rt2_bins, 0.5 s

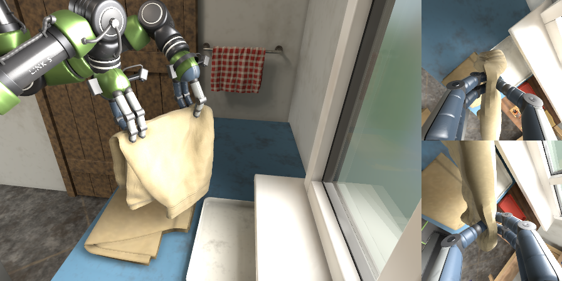R 425 88 339, 36 -27 -89, 61 -65 45, 2, tips 0 -12 145, 12 7 147, -12 6 147. L 550 213 340, 19 -1 -98, 62 -77 13, 2, tips 0 11 143, 12 -9 147, -12 -8 146. Base. Camera 578 -411 597, 3 88 -48, 100 -2 2

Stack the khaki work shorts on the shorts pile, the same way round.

0 156 120 126 112 117 165 255 128 128 128 128 128 128 128 128 128 136 136 126 116 124 159 255 128 128 128 128 128 128 128 128 128 128 128 128
